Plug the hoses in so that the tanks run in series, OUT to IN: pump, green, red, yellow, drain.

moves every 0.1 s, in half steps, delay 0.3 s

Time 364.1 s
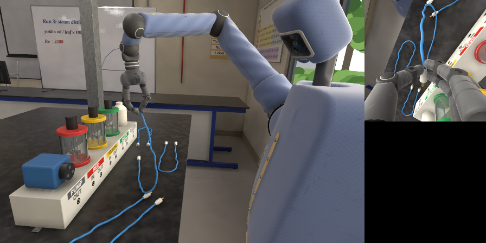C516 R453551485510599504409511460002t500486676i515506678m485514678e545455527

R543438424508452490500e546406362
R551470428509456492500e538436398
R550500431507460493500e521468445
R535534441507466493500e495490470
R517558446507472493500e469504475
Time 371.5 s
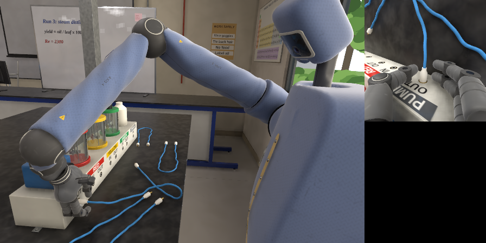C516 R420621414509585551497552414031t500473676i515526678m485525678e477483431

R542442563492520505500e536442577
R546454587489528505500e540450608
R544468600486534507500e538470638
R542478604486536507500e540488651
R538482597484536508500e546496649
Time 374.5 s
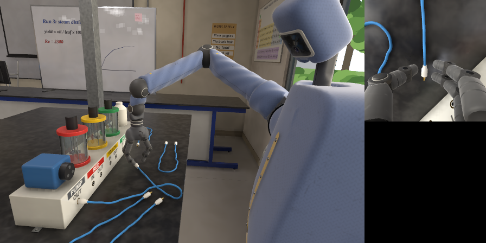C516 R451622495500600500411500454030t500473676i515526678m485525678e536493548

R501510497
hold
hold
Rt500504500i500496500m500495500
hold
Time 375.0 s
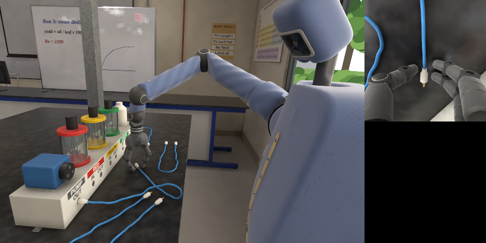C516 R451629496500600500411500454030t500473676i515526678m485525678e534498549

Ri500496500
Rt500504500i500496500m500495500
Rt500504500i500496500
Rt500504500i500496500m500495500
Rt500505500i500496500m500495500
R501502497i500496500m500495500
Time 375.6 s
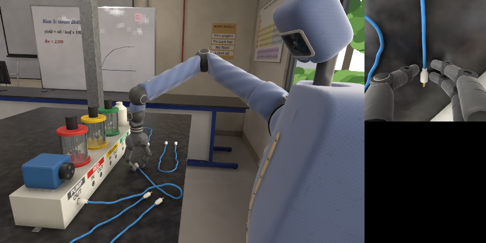C516 R451629496500600500411500454022t500476676i515521678m485519678e534498549

Rt500505500i500496500m500495500
Rt500505500i500496500m500495500
Rt500505500i500496500m500499500
Rt500501500i500496501
Ri500496500
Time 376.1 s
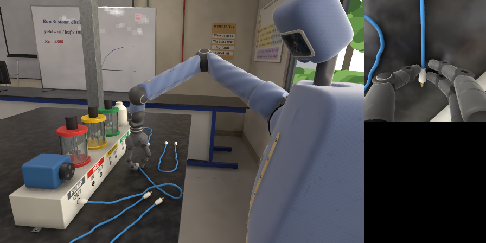C516 R451629496500600500411501454012t500479677i515515678m485513678e533498549

Rt500500499i500495500
Rt500508497i500496498m500494498
Rt500521492i500488494m500485494
Rt500531485i500481489m500477489
Rt500532483i500479488m500474487
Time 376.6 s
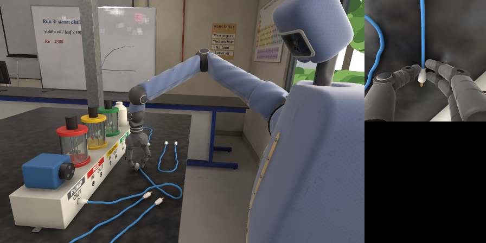C516 R451629496500600500411501454009t500479677i515509678m485513678e533498548

hold
Ri500479489
hold
hold
R503488498
R503472498500498500500e509486499
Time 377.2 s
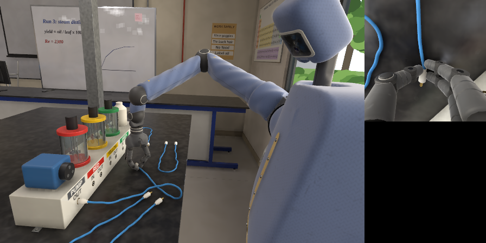C516 R450629496500600500411500454003t500484675i515507676m485512678e534498549

R501446502500494500500t500528485i500481490m500476488e517470496
R501422504500488500500t500523489i500485493m500480491e523460495
R498406516500474500500t500517492i500490495m500484493e527454494
R494402528502460499500t500515494i500492497m500486495e529452493
R489420541501452497500t500518492i500489495m500483493e524462493
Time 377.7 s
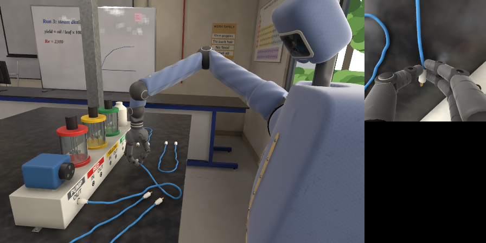C516 R450621497499600500413499451003t500484675i515506676m485512678e536494548

R484446549501450497500t500521490i500486494m500481492e517474493
R482476557502456499500t500525488i500483492m500478490e509490499
R484500563502462499500t500528485i500481490m500476488e505502504
R495522575502458499500t500531484i500479489m500473487e509510511
R504534583500452500500t500528485i500481490m500475488e515534526
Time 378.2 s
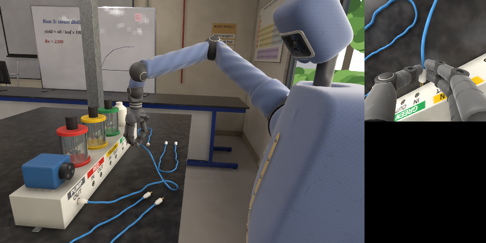C516 R447601508500600500439500421003t500484676i515507677m485512678e544482547

R506536575501452502500t500529484i500480489e515550533
R501540559503456501500t500530484i500479489m500473487e503542522
R485544539503468501500e483540511
R473546520503480501500t500526487i500482491m500477489e471554510
R473538510503488501500t500524488i500483492m500478490e471548507
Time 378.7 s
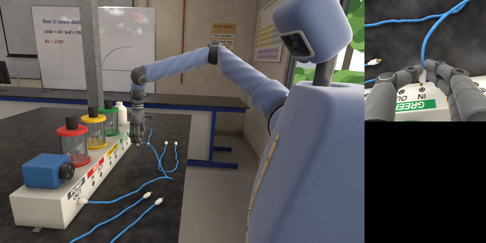C516 R447610529500600499477499403002t500484676i515507677m485512678e548488551

R481524503t500521490i500486493m500480491
R492508498t500516493i500489495m500484493
Rt500515494i500490496m500485494
Rt500519491i500488494m500483492
Rt500519492i500488494m500483493
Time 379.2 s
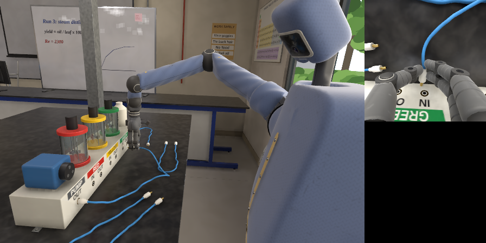C516 R441620534500600500491500400003t500484676i515507677m485512678e542497553

Rt500514494i500491496m500486495
hold
R499496496m500486494
Rt500515494
hold
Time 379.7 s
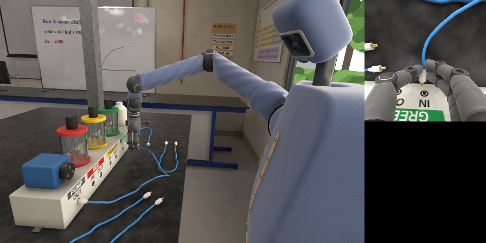C516 R441620534500600500491500400004t500484676i515507677m485512679e542498553

R501496497
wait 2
R493498497498492501500
R485500495499486503500
R482500495501486502500
R482498495501490502500
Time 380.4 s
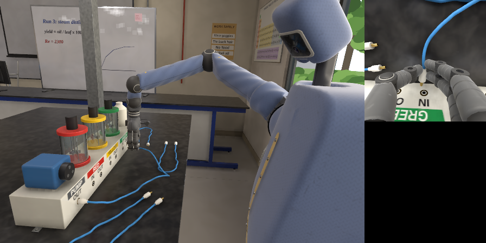C516 R440620534500600500491500400004t500484676i515507677m485512679e542498553

R483498497
R487498499501498502500
R486496500t500517493i500489495m500485494
R483496499t500516493
R477496498t500517493
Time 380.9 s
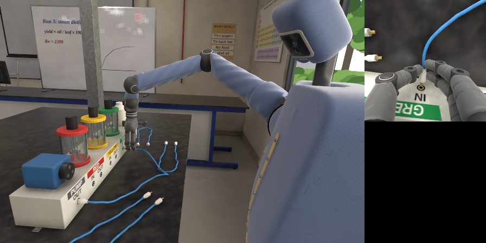C516 R435621533498600500501500400004t500483676i515508677m485512679e538498551

R470496498t500520491i500487494m500482492
R467498500t500523489i500484492m500479490e470506484
R461496499t500525487i500482491m500476489e472504483
R470498498t500528485i500479489m500473487e481504489
Rt500530483i500477488m500471486
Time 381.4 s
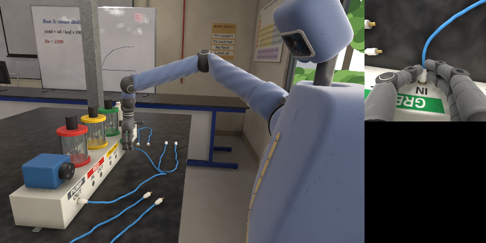C516 R432621534499600500501500400004t500484676i515507677m485513679e534499549

R483496499
R493496497
R499496496
R504496495
R503496493499498503500
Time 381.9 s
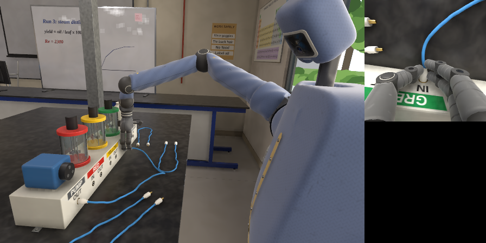C516 R430621534500600500500500400002t500486676i515507677m485514679e532499547

hold
hold
Rt500527486i500481490m500475488
R498496494t500512494i500496496m500489494
Rt500494499i500513500m500506498
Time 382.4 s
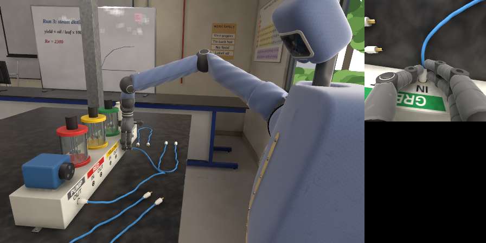C516 R430621534498600500501500400002t500485676i515507677m485513679e534498549

Rt500488501i500518501m500512499
Rt500487501i500517501m500514500
Ri500510501m500509501
Rt500497500i500503500
R503498498t500501500
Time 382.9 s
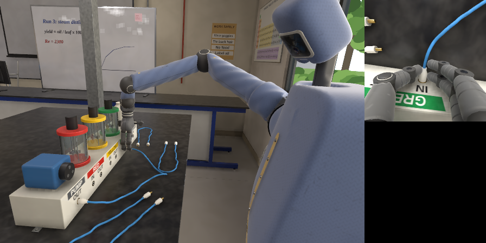C516 R430621534498600500501500400015t500480675i515517677m485517677e534498549

R503498498
R504498499m500499500
hold
hold
R502496496
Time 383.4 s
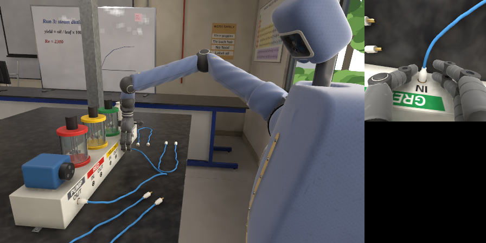C516 R430621534498600500501500400031t500473676i515526678m485526678e535498549

hold
R503490498
R508480497
R519462500501506497500
R534442504501514497500e528476506
R549436513500526500500e549476516
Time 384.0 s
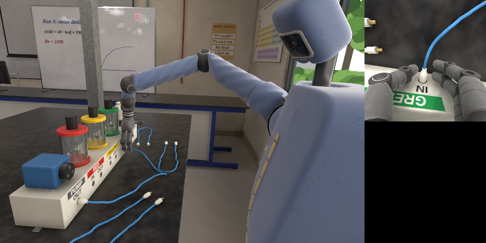C516 R431620534498600500501500400030t500473676i515526678m485525678e535498550

R569442524499542498500
R581456535499556498500
R581470543499566498500
R576480546498570497500e567516533
R568482549499572498500e561514527
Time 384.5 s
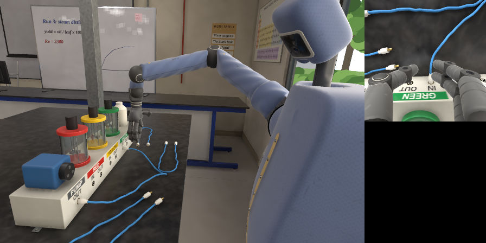C516 R444606538499600500475500403030t500473676i515526678m485525678e548493554

R562486550501574497500e557518525
R557494554499574498500e553524523
R558504552500574500500
R566514550502572499500
R565524544501564497500
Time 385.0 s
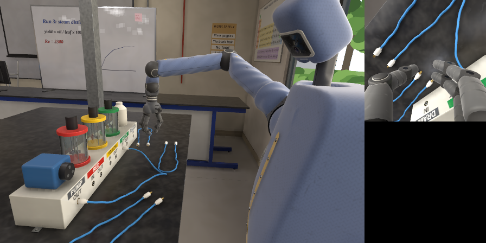C516 R462602551499600500424499435030t500473676i515526678m485525678e568496563

R554538531500550500500e546538520
R538540521500534500500e533530514
R521532510500520500500e515524509
R508518502502508499500e501516504
Re498506501
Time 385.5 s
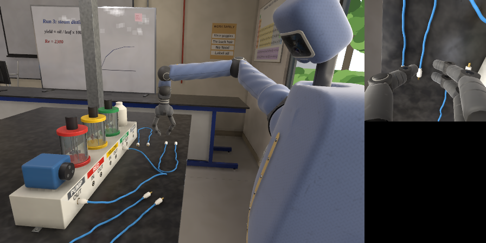C516 R480609565500600499400500496030t500473676i515526678m485525678e585506569

hold
R502496496
hold
hold
hold
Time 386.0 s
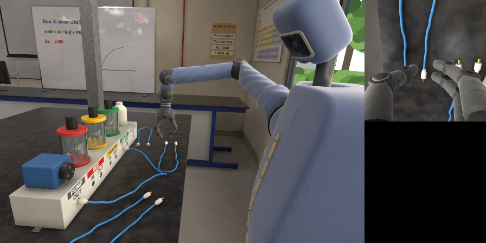C516 R481613566500600500400500502030t500473676i515526678m485525678e587508570

R498496497
R497496495
hold
R501496497
hold
R502498499
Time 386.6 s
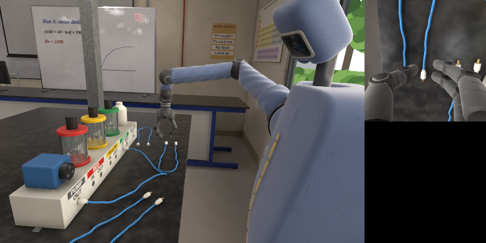C516 R481613566500600500400500502030t500473676i515526678m485525678e587508570

R502502506
R503510515
R504526524
R504540531500502500500
R503550527e499520506
R502550518
R502538506501500502500
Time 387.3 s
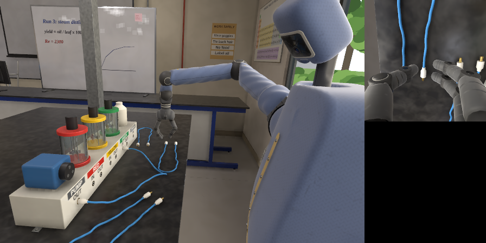C516 R481616569500600500400500502030t500473676i515526678m485525678e587510571

R502526499
R502512496
R502504496
hold
Rm500501500
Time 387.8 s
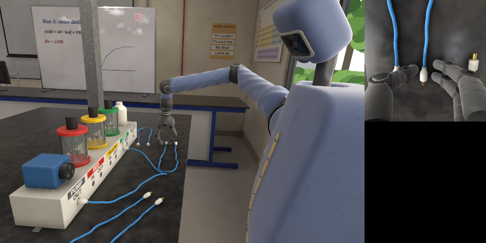C516 R481629574500600499400500503030t500473676i515526678m485525678e586515572

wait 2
Rt500504500i500496500m500496500
hold
Ri500496500m500495500
Rt500504500i500496500m500495500
Rt500504500i500496500m500495500
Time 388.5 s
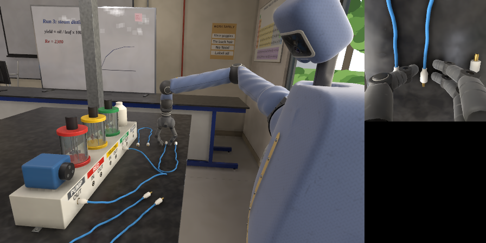C516 R482629574500600500400500503028t500474676i515524678m485524678e586515572

Rt500504500i500496500m500495500
Rt500505500i500496500m500495500
Rt500505500i500496500m500495500
Rt500505500i500496500m500495500
Rt500505500i500496500m500495500
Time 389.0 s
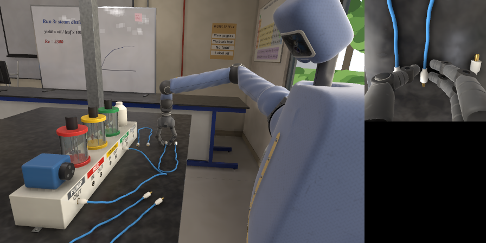C516 R482629574500600500400500503018t500477677i515519678m485517678e586515572

Rt500506500i500496500m500499500
Rt500501499i500496500
Ri500496500m500501499
Rt500500499i500495500
Ri500499500m500499500
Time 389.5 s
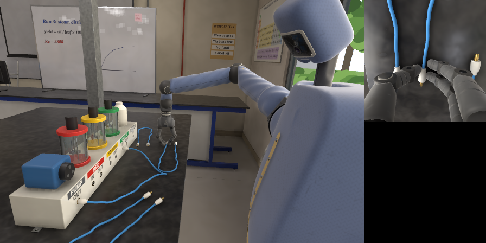C516 R482629574501600500400501503010t500480677i515513678m485513679e585515572

Rt500512496i500493497m500490497
Rt500524489i500485492m500481492
Rt500532484i500478488m500475488
Rt500530484
hold
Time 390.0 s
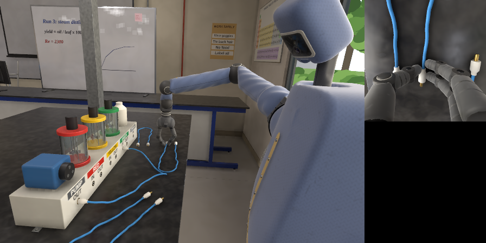C516 R481629574500600500400500503006t500482676i515508677m485512678e585515572

hold
R501486497
R502468496500498500500
R501438487500494500500e504478495
R502416477500486500500e504466492
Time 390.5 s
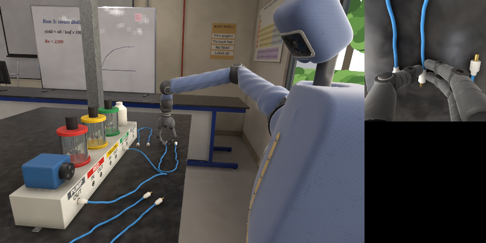C516 R481629574500600500400500503003t500484675i515507676m485512678e586515572

R499414462502472499500
R495430448502460499500
R479452439499448498500
R463470436499436498500e454470485
R443484442501428497500e434466479
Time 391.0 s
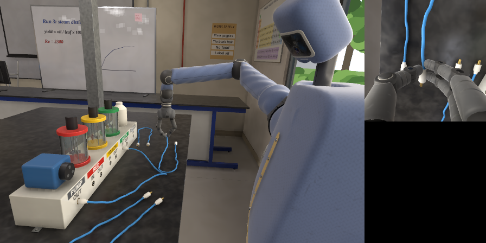C516 R481612568499600500401499486003t500484675i515506676m485512678e588508571

R428492449500424500500e421472475
R428500459500422500500e421480475
R431506471500422500500e427486476
R430516481500424500500e427492476
R431528490500428500500e426500475
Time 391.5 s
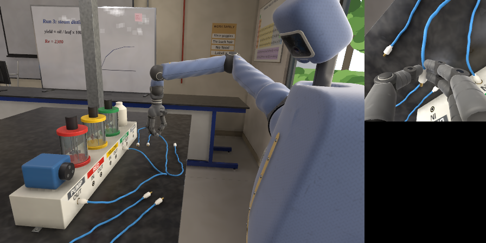C516 R467607553500600500430500429003t500484675i515506676m485512678e574499565

R432542495501444502500e428512478
R437550499501464502500e432520480
R455542501501482502500
R474526500499494503500
R490508499
